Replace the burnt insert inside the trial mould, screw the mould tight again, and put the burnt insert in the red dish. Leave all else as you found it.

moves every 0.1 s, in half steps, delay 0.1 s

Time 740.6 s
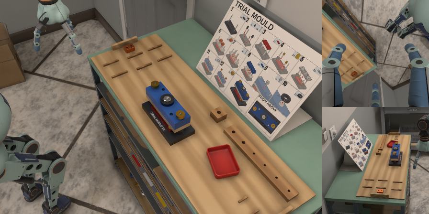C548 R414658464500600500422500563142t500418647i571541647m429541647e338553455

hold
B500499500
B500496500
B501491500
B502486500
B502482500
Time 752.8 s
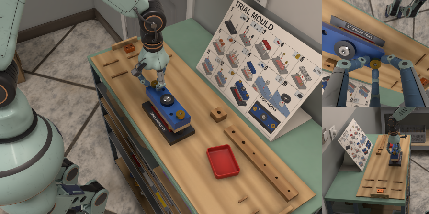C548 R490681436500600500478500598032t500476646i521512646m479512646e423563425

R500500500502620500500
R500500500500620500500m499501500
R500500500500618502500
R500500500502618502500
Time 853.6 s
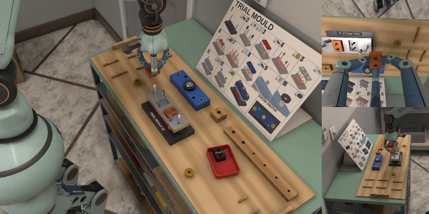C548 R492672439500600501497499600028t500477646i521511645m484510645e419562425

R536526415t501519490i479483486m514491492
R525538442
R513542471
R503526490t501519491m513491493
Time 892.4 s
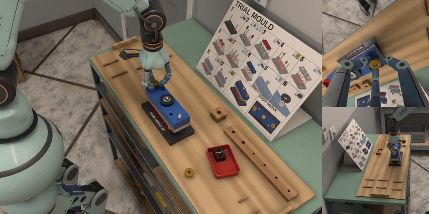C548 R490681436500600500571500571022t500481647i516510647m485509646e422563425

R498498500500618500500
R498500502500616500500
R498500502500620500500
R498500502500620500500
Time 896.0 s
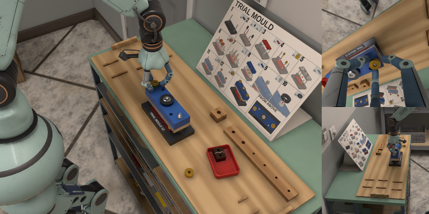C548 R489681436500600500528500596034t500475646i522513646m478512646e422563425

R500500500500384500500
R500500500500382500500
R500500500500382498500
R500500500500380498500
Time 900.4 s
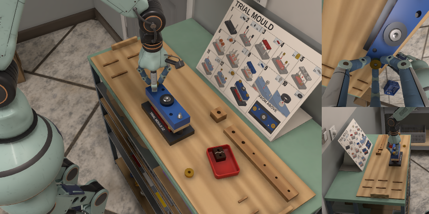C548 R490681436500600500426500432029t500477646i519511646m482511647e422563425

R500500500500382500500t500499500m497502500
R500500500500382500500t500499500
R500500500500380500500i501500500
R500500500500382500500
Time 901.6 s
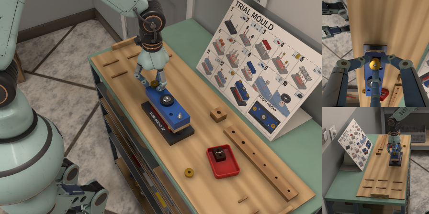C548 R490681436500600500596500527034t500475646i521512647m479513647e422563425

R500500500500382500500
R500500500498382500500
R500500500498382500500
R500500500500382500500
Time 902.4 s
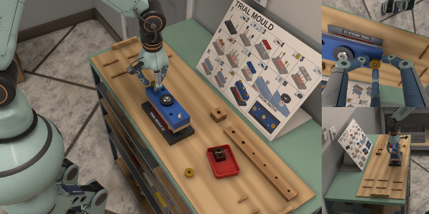C548 R489681436500600500453500588034t500475646i521512647m479513647e422563425

R500500500500382500500
R500500500500382500500
R500500500500390498500t500505500i496497500m505497500
R500500500500430498500
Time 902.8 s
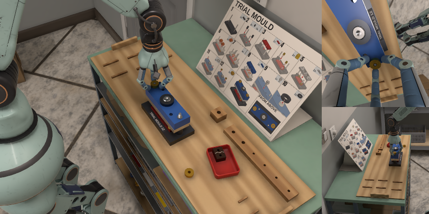C548 R490681436500600500402500521032t500476647i521512647m479512647e422563425

R500500500500474500500t500505500i495498500m505497500
Rt500505500i495498500m505497500
Rt500501499i499499499m502499499
Rt500504498i495497497m506496497
Rt500507497i491494495m510494495
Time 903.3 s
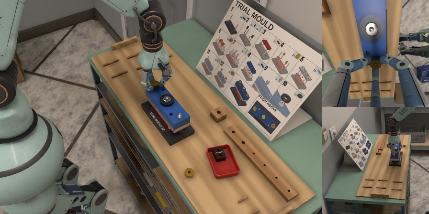C548 R490681436500600500400500510024t500480647i518510647m483510647e422563425

R500500500500508500500t500509496i489493494m512493494
R500500500500550500500
R500500498500594500500i489494495
R500500498500616500500m510494495
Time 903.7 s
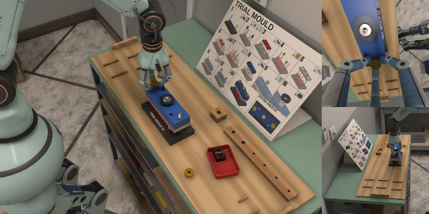C548 R490681436500600500411500545022t500481646i517509646m484509647e422563425

R498500498500616500500
R498500500502618500500
R498500500502618500500
R498500500500618502500
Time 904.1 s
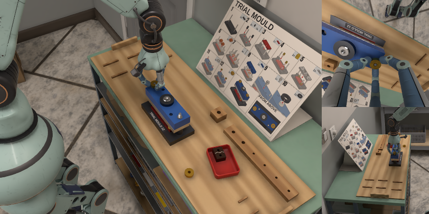C548 R490681436501600500478500598022t500481646i517509646m484509647e422563425

R498500500500618502500
R498500500500620500500
R498498500500618500500
R498500500502618500500
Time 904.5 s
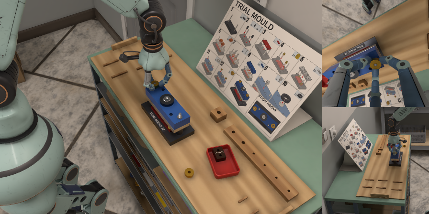C548 R490681435500600500553500585022t500481646i517509646m484509647e422563425

R498500502502620500500
R498498502500620500500
R498500502500618500500
R500500502502620500500
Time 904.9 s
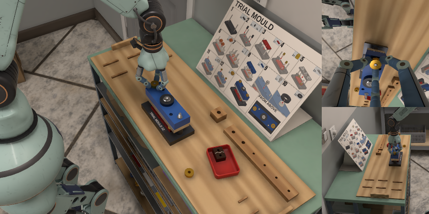C548 R490681435500600500600500500022t500481646i517509646m484509647e422563425

R500500502502618500500
R500500502500620500500
R500500502500620500500
R500500502502616500500
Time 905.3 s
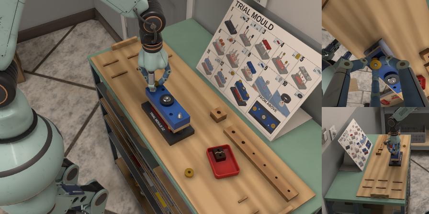C548 R489681435500600500562500422022t500481646i517509646m484510647e422563425

R500498502502618500500
R500500502500620500500
R502500502500618500500
R502500500500618500500
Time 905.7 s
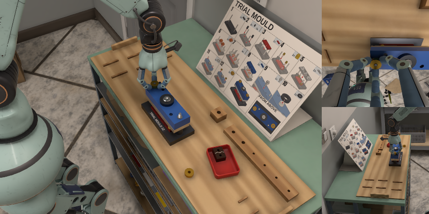C548 R489681436500600500479500402022t500481646i517509646m484510647e422563425

R502500500500618500500
R500500500500620500500
R500500500500612500500t500505498i492496496m508495496
R500500500500568500500t500502499i497499499m503498499
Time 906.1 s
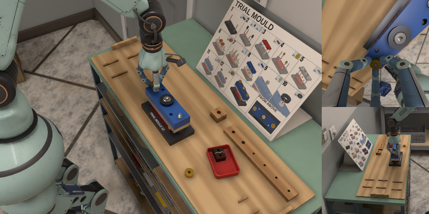C548 R489681436500600500411500454022t500481646i517509646m484510647e423563425

R500498500500514500500t500499500i501501500m499501500
R500498500500452500500t500497500i503502500m497502500
R500500498500406500500t500496500i503502500m496502500
R500500498500384500500i503501500
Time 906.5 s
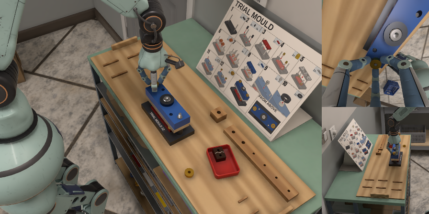C548 R489681436500600500427500432028t500478646i520511647m482511647e422563425

R500500500500382500500m497502500
R500500500500384500500t500499500i501501500m498501500
R500500500500380500500
R500500500500380500500t500499500
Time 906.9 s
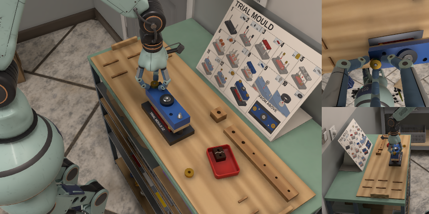C548 R489681435500600500507500400033t500476646i522512647m479513647e423563425

R500500500500382500500
R500500500500384500500
R500500500500382500500
R500500500500382500500
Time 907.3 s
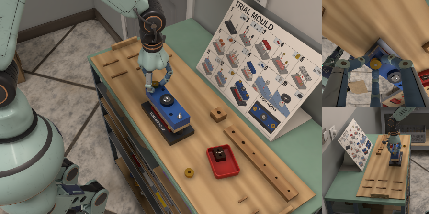C548 R489681435500600500582500442034t500475646i522512647m479513647e422563425

R500500500500382500500
R500500500500382500500
R500500500500380500500
R500500500500382500500
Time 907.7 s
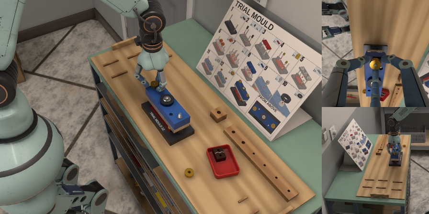C548 R489681435500600500596500527034t500475646i522512647m479513647e422563425

R500500500500382500500
R500500500500380500500
R500500500500382500500
R500500500498384500500
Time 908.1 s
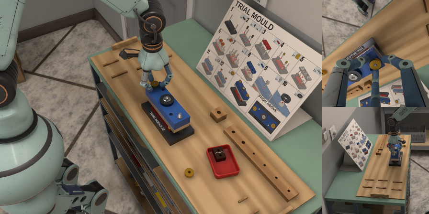C548 R489681435500600500539500592034t500475646i522512647m479513647e422563425

R500500500498382498500
R500500500500382500500
R500500500500382500500
R500502500500380500500
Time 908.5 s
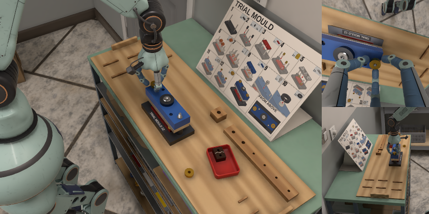C548 R489681435500600500454500589034t500475646i522512647m479513647e422563425

R500500500500380500500
R500500500500380500500
R500500500500392498500t500504501i496497500m505497500
R500500500500432498500
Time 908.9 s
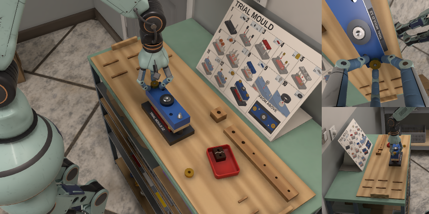C548 R490681435500600500402500522032t500476646i521512647m479512647e422563425

R500500500500472500500t500505500i495498500m505497500
Rt500506500i495498500m505497500
Rt500504500i499500500m503498500
Rt500504498i495497497m505497497
Rt500506496i491494495m509494494
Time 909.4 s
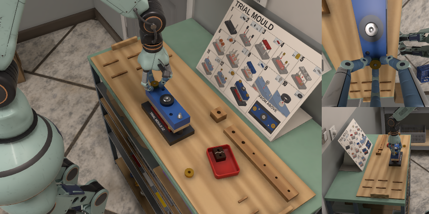C548 R490681435500600500400500509024t500481648i518511647m483510648e422563425

R500500500500508500500t500510495i487492493m514492492
R500500500500544500500t500515493i482489490m519489489
R500498500500582500500t500515493i482489490
R500498500500598500500m518488489
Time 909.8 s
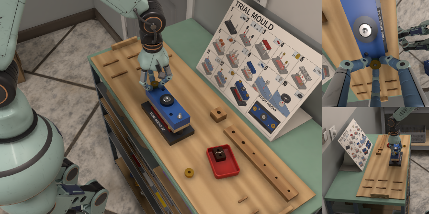C548 R490681436500600500408500540021t500481646i517509646m485510646e423563425

R500498500500602500500m517488489
R500498500500602500500
R500498500500604500500
R500498500500602500500
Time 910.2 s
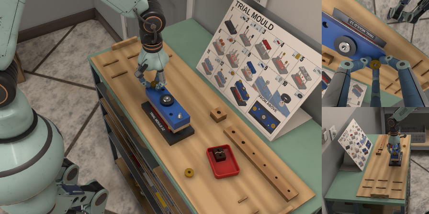C548 R490681436500600500462500593021t500481646i517509646m485510646e422563425

R500498500502604500500
R498498500502604500500
R498498500500604502500
R498498500500602502500m517487490
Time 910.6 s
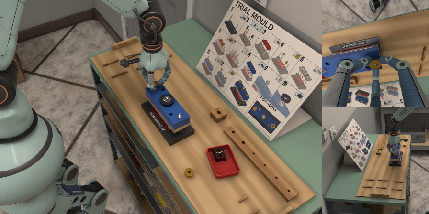C548 R490681436500600500538500592021t500481646i516509646m485510646e423563425

R498498500500602500500
R498498500500604500500
R498498500502604500500
R498498500502602500500
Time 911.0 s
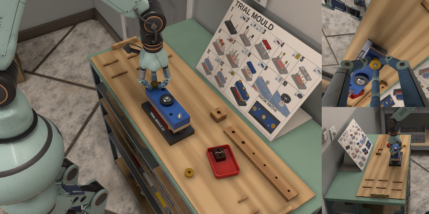C548 R490681435500600500592500539021t500481646i516509646m485510647e423563425

R498498500500602500500
R498498502500604500500i482490490m517486489
R498498502500602500500
R498498502500602500500
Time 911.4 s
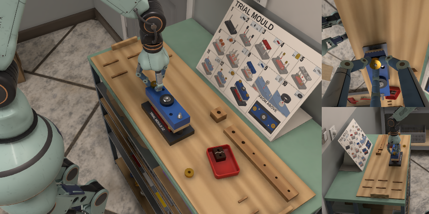C548 R490682435500600500593500465021t500481646i517509646m485510646e423563425

R498498502502604500500
R500498502502604500500
R500498502500604500500i480493490m514483489
R500498502500604500500
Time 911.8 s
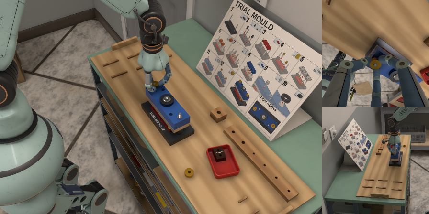C548 R489682435500600500542500409021t500481646i518506646m488513646e423563425

R502498502500600500500i478496489m512480489
R502498502500576500500
R500500498500464500500i476499489
hold
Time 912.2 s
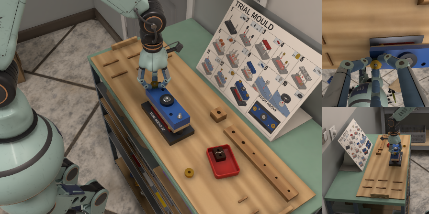C548 R490681436500600500511500401021t500482646i517505646m484508646e423563425

hold
Ri480497490m518487489
hold
R496500498500510500500m519488489
R496500498500526500500
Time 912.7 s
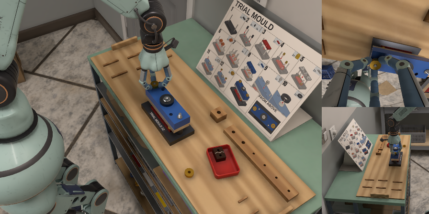C548 R490681436500600500522500402021t500482646i516507646m482507646e423563425

R496500498500536500500
R496500498500542500500
R496500498500532500500i479499490
R498500498500516500500
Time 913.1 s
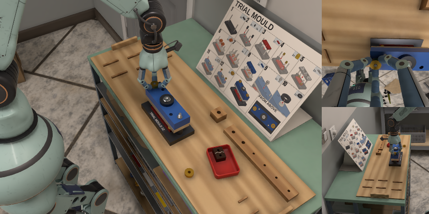C548 R490681436500600500495500400021t500482646i518505646m485510646e423563425

Ri476502490m516483488
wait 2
Rt500507497i488499495m508491495
Rt500501500i500499500m501500500
Rt500498500i502501500m498501500
Rt500496500i503503500m496502500
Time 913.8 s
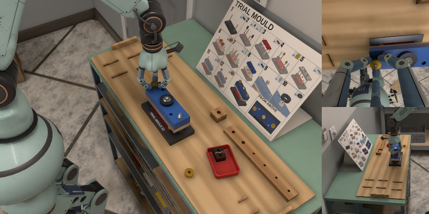C548 R489681435500600500491500400024t500480647i520504646m484512647e423563425

Rt500494500i504506500m493502500
Rt500494500i504507500
Rt500496500i502505501
Rt500499500i500503501m499500500
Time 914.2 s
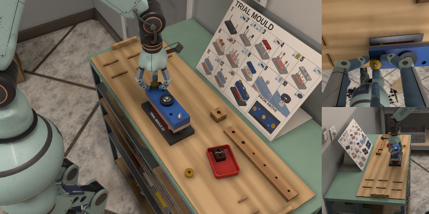C548 R489681435500600500491500400036t500474647i523511646m478513647e423563425

hold
Ri499501500
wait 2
R500480500
R500462498500498500500t500495500i504502500m496502500
R503458486500480500500
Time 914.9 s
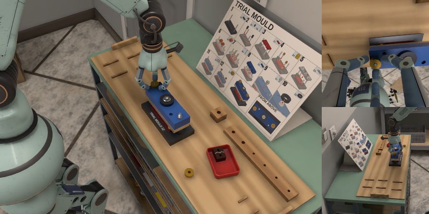C548 R489680435500600500491500400036t500474647i523513647m478513647e422563425

R511466469500458500500i503502500
R521478444500434500500t500499500
R529486422498414500500
R534494411498404500500
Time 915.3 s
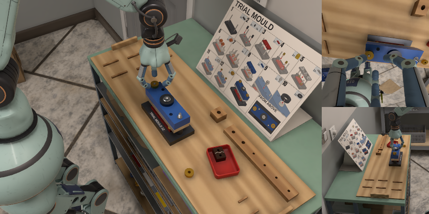C548 R492672426500600501529501404045t500469647i526515647m474515647e420561421

R534502409498400500500
R534506409498400500500
R532510408498400500500
R532514410498400500500
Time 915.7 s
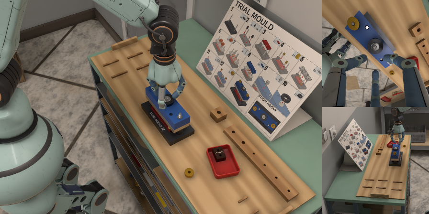C548 R500672406500600500586500449045t500469647i526515647m474515647e427564414

R532520412498400500500
R532524412500400500500
R532530412500400500500
R531536416498400498500
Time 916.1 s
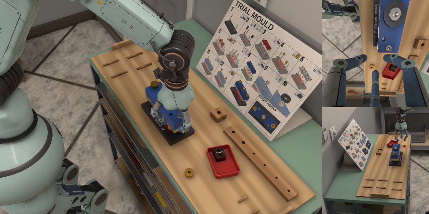C548 R506677387499600501598501522045t500469647i526515647m474515647e436569406

R529544422498400498500
R526554430498402498500
R521564442498408500500
R513560463498434500500
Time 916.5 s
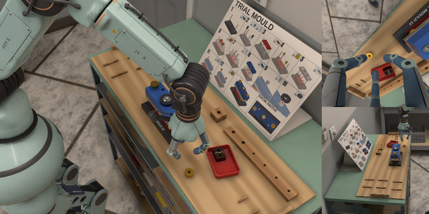C548 R512688370500600501557500582045t500469647i526515647m474515647e446578397

R507548485498462498500
R502526496498482498500
R500510500
hold
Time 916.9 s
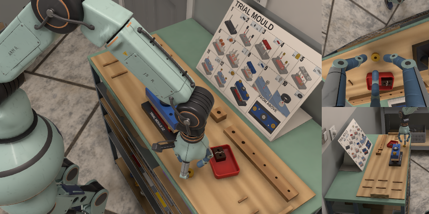C548 R513696366500600500534500594045t500469647i526515647m474515647e449582395

hold
hold
R500512500
R500526500
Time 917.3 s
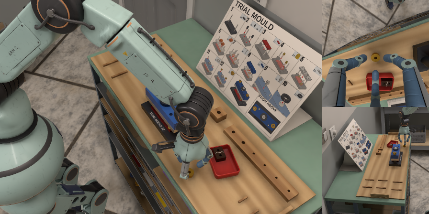C548 R513697366500600500534500594045t500469647i526515647m474515647e449582395

R500532500
R500530500
R500526500
R500522500
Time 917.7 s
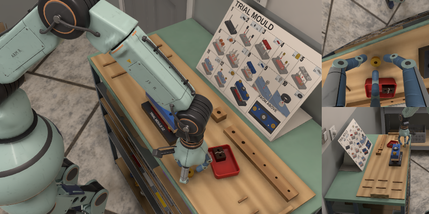C548 R513704366500600500534500594045t500469647i526515647m474515647e452585394

hold
hold
R500500500t500505500i495497500m505497500
hold
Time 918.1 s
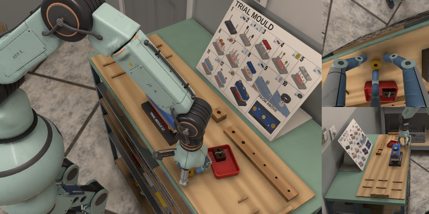C548 R513705366500600500534500594045t500470647i526515647m474515647e453586394

Rt500505500i495497500m505497500
Rt500505500i495497500m505497500
Rt500505500i495497500m505497500
Rt500505500i495497500m505497500
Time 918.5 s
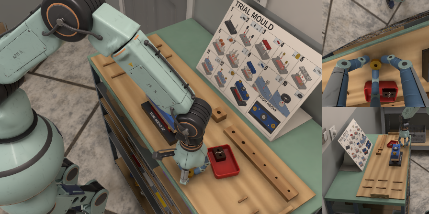C548 R513705366500600500534500594030t500477647i520511647m480512647e453586394

Rt500505500i495497500m505497500
Rt500505500i499500500m501500500
Rt500501500i497499499m503498499
Rt500504498i492496496m508496496
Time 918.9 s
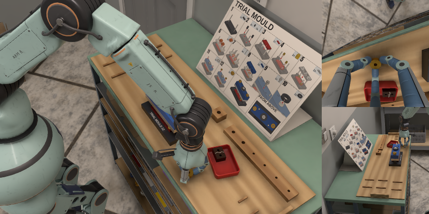C548 R513705366500600500534500594024t500481647i517510648m482510648e453586394

Rt500507496i488493494m512493494
Rt500509495i487492493m513493493
Rt500508496i488493494
Ri488494494m513493494
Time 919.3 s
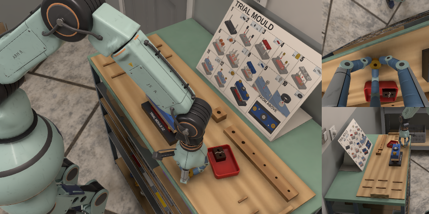C548 R513705366500600500534500594022t500482646i516509647m483509647e453586394

hold
hold
R500478500
R500456502500498500500
R499446508500486500500
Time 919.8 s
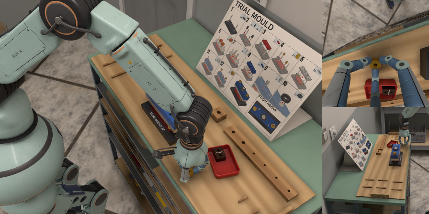C548 R513702366500600500534500594022t500482646i516509647m483509647e452585394

R497444516500470500500
R495440538500446500500
R491438561500426502500
R487440577500414502500
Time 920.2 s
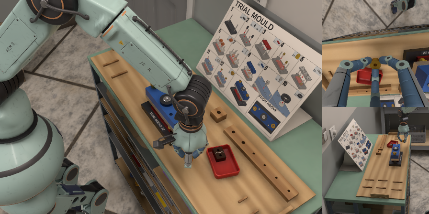C548 R512688374500600500496500600022t500482646i516509647m483509647e444576400

R487444583500410500500
R488448587500410500500
R486454587500410502500
R487464585502414502500
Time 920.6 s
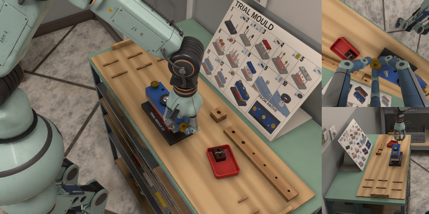C548 R510676393500600499434501575022t500482646i516509647m483509647e436569410

R487472581502422502500
R491490561502446500500
R495504540500468500500
R498508518500486500500
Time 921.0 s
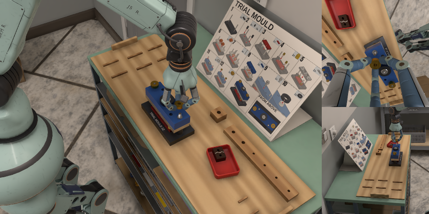C548 R508674407500600499409500540022t500482646i516509647m483509647e432567415

R499504506502496500500
R500500500i488495495
hold
hold
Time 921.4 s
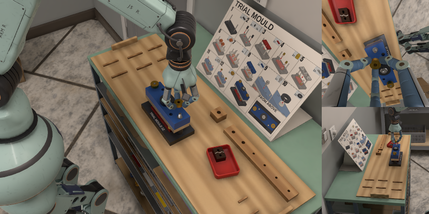C548 R508674408500600500408500539022t500482646i516509647m483509647e432567415

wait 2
R500500498
R501502494
R501504490
R501504490
